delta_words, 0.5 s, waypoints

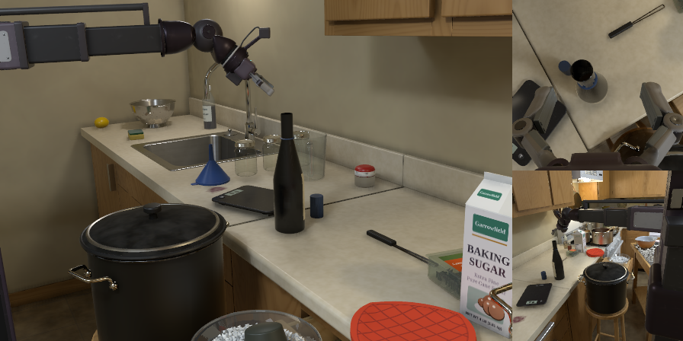R 31 163 1299, 74 68 0, 0 0 -100, 70. Camera 1428, -1 26 97, 100 4 0

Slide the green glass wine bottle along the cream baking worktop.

R left 1 down 65 tipright 1
